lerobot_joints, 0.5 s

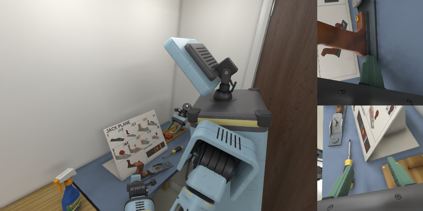R joints -15 56 24 106 -76 76 -72, 333 -418 126, 29 69 -66, 92 -39 1, 66. L joints 26 40 -55 113 -143 33 -92, 381 59 20, 45 -69 -57, -31 48 -82, 0. Torso joints 507. Base. Camera 20 701 760, 34 -87 -36, -92 -38 6
{"right_j1.pos": -14.6, "right_j2.pos": 55.8, "right_j3.pos": 24.5, "right_j4.pos": 105.5, "right_j5.pos": -75.5, "right_j6.pos": 75.8, "right_j7.pos": -72.0, "right_grip.pos": 60, "left_j1.pos": 25.6, "left_j2.pos": 39.9, "left_j3.pos": -54.7, "left_j4.pos": 113.3, "left_j5.pos": -143.4, "left_j6.pos": 33.4, "left_j7.pos": -91.7, "left_grip.pos": 0, "t1.pos": 507.4, "forward.pos": 0.0, "left.pos": 0.0, "turn_left.pos": 0.0}

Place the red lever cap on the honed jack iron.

{"right_j1.pos": 5.1, "right_j2.pos": 60.1, "right_j3.pos": 7.2, "right_j4.pos": 80.0, "right_j5.pos": -74.6, "right_j6.pos": 81.5, "right_j7.pos": -87.5, "right_grip.pos": 60, "left_j1.pos": 25.6, "left_j2.pos": 39.8, "left_j3.pos": -54.9, "left_j4.pos": 113.0, "left_j5.pos": -143.4, "left_j6.pos": 33.6, "left_j7.pos": -91.7, "left_grip.pos": 0, "t1.pos": 507.3, "forward.pos": 0.0, "left.pos": 0.0, "turn_left.pos": 0.0}
